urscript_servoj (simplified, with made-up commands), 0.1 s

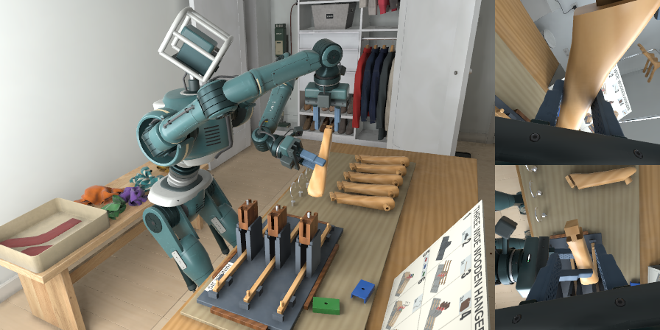R joints 122 15 -100 56 -54 99 -50, 526 -64 336, -4 20 -98, 99 10 -2, 44. L joints 123 -9 -121 102 37 -75 -1, 528 -110 230, 96 -15 -22, 8 -62 78, 35. Torso joints 347. Base. Camera 837 -1083 678, -45 80 -40, 88 47 -6
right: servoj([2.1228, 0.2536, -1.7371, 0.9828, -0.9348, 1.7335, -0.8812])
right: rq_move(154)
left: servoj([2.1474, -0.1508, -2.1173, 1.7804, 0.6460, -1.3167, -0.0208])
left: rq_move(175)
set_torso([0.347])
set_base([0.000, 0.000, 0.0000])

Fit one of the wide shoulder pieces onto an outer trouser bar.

right: servoj([2.1066, 0.2709, -1.7378, 1.0242, -0.9401, 1.7034, -0.8667])
left: servoj([2.1464, -0.1510, -2.1169, 1.7790, 0.6461, -1.3178, -0.0188])
left: rq_move(255)
